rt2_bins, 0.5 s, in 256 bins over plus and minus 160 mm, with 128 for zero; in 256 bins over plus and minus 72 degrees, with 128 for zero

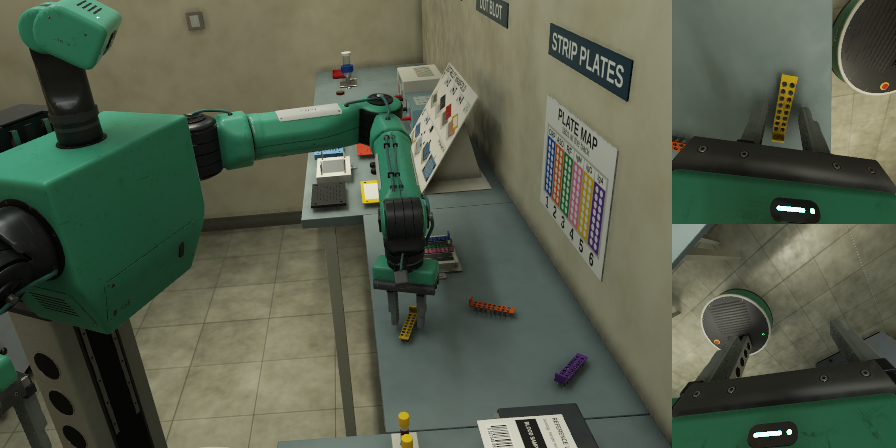R 352 -468 249, 0 0 -100, 0 -100 0, 110. L 535 195 26, 0 0 -100, -100 -9 0, 38. Base. Camera 855 -670 694, -41 79 -45, 90 42 -9

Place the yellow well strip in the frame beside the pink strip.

0 128 128 128 128 128 128 0 128 128 125 128 128 128 227 128 128 128
